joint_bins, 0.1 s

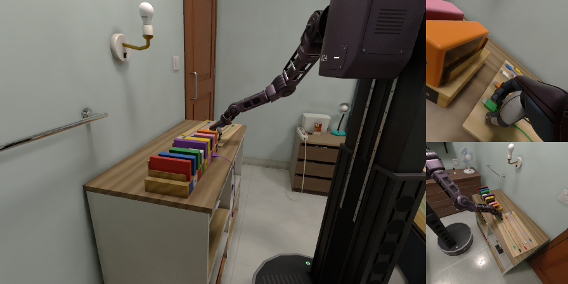R joints -1 47 -8 60 52 -27 8, 397 -500 806, 1 6 -100, 91 -41 -1, 24, tips 13 21 105, 20 58 105, 6 58 105, -9 34 55, -18 33 50. Torso joints 820. Base. Camera 494 637 1214, -7 -94 -34, -100 7 3

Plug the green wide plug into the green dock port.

128 128 128 127 129 129 127 77 128 128 128 128 128 128 128 128 128 128 128 128 128 128 128 128 128 128 128
